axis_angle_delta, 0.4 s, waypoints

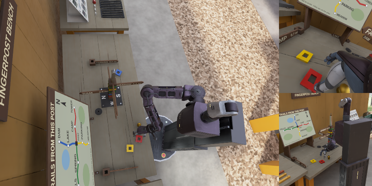R 321 99 68, -2 29 -96, 100 5 0, 66, tips 12 0 104, 20 79 105, 5 78 105, -9 34 56, -18 32 50. Base. Camera 548 269 1303, -13 -39 -91, -97 -15 20

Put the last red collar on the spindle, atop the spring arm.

position: -1.2 0.3 -0.9; rotation: 0.57 -0.55 0.61 0.3; gripper: 6.6; thumb: 0.0 0.0 0.0; index: 0.0 0.0 0.0; middle: 0.0 0.0 0.0; ring: 0.0 0.0 0.0; little: 0.1 0.0 -0.1
base: 0.0 0.0 0.0
